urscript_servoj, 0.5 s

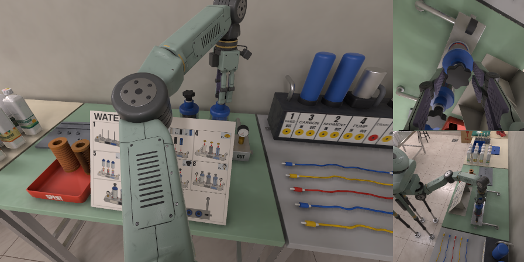R joints -22 114 81 56 73 111 35, 819 -95 261, 0 0 -100, -96 -28 0, 50. Torso joints 600. Base. Camera 243 -1 543, 79 -1 -61, -1 -100 0
servoj([-0.3844, 1.9982, 1.4143, 0.9855, 1.2818, 1.9304, 0.6033])
rq_move(150)
set_torso([0.600])
set_base([0.000, 0.000, 0.0000])

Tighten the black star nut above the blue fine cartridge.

servoj([-0.3910, 2.0453, 1.5008, 0.9833, 1.1951, 1.8834, -0.5692])
